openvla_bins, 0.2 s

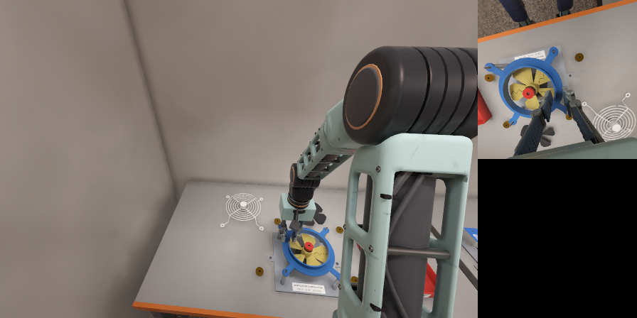R 177 271 693, 0 81 59, -100 -3 4, 26. Base. Camera 1575, 0 -81 -58

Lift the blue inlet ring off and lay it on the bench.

131 146 134 128 132 132 47 128 128 128
